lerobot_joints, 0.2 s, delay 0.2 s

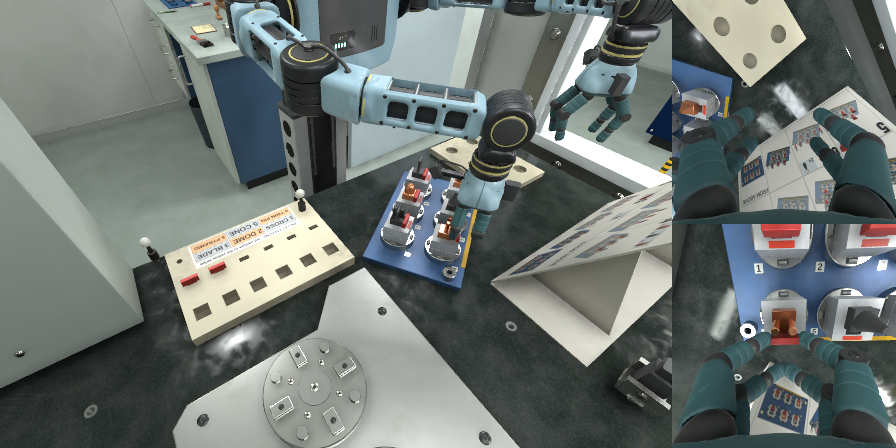R joints 83 11 -86 50 -97 88 98, 601 -96 95, 0 -1 -100, -51 86 -1, 25, tips 18 -20 131, 19 22 131, -19 5 126, -19 -5 126. L joints 92 27 -82 60 -93 98 81, 600 202 200, 0 0 -100, 66 75 0, 60, tips 19 38 131, 19 -38 131, -19 -38 131, -19 38 131. Torso joints 727. Base. Camera 819 -531 548, -59 39 -71, 57 82 -2
{"right_j1.pos": 83.1, "right_j2.pos": 11.2, "right_j3.pos": -86.2, "right_j4.pos": 49.8, "right_j5.pos": -97.3, "right_j6.pos": 87.6, "right_j7.pos": 98.1, "right_grip.pos": 23, "right_thumb_x.pos": 18.5, "right_thumb_y.pos": -19.7, "right_thumb_z.pos": 130.7, "right_index_x.pos": 18.6, "right_index_y.pos": 21.9, "right_index_z.pos": 131.1, "right_middle_x.pos": -18.6, "right_middle_y.pos": 5.2, "right_middle_z.pos": 126.4, "right_ring_x.pos": -18.6, "right_ring_y.pos": -5.4, "right_ring_z.pos": 126.3, "left_j1.pos": 92.0, "left_j2.pos": 27.3, "left_j3.pos": -82.0, "left_j4.pos": 59.6, "left_j5.pos": -93.3, "left_j6.pos": 98.5, "left_j7.pos": 81.1, "left_grip.pos": 54, "left_thumb_x.pos": 18.6, "left_thumb_y.pos": 37.9, "left_thumb_z.pos": 130.5, "left_index_x.pos": 18.6, "left_index_y.pos": -38.1, "left_index_z.pos": 130.8, "left_middle_x.pos": -18.6, "left_middle_y.pos": -38.3, "left_middle_z.pos": 130.9, "left_ring_x.pos": -18.6, "left_ring_y.pos": 38.1, "left_ring_z.pos": 130.8, "t1.pos": 727.3, "forward.pos": 0.0, "left.pos": 0.0, "turn_left.pos": 0.0}

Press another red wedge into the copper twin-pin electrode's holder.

{"right_j1.pos": 81.4, "right_j2.pos": 10.3, "right_j3.pos": -86.8, "right_j4.pos": 48.0, "right_j5.pos": -97.9, "right_j6.pos": 85.7, "right_j7.pos": 97.3, "right_grip.pos": 10, "right_thumb_x.pos": 18.5, "right_thumb_y.pos": 1.5, "right_thumb_z.pos": 121.9, "right_index_x.pos": 18.6, "right_index_y.pos": -10.6, "right_index_z.pos": 115.9, "right_middle_x.pos": -18.6, "right_middle_y.pos": -11.4, "right_middle_z.pos": 116.4, "right_ring_x.pos": -18.6, "right_ring_y.pos": 11.2, "right_ring_z.pos": 116.4, "left_j1.pos": 92.0, "left_j2.pos": 27.1, "left_j3.pos": -82.0, "left_j4.pos": 59.4, "left_j5.pos": -93.3, "left_j6.pos": 98.4, "left_j7.pos": 81.0, "left_grip.pos": 53, "left_thumb_x.pos": 18.6, "left_thumb_y.pos": 38.2, "left_thumb_z.pos": 130.5, "left_index_x.pos": 18.6, "left_index_y.pos": -38.2, "left_index_z.pos": 130.8, "left_middle_x.pos": -18.6, "left_middle_y.pos": -39.3, "left_middle_z.pos": 130.9, "left_ring_x.pos": -18.6, "left_ring_y.pos": 38.3, "left_ring_z.pos": 130.8, "t1.pos": 727.3, "forward.pos": 0.0, "left.pos": 0.1, "turn_left.pos": 0.0}
